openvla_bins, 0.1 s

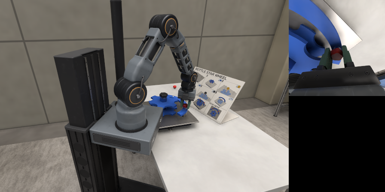R 254 58 999, 0 90 43, 91 18 -38, 30. Base. Camera 607, 0 -91 -42

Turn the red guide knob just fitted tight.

128 128 128 128 144 136 123 128 128 128
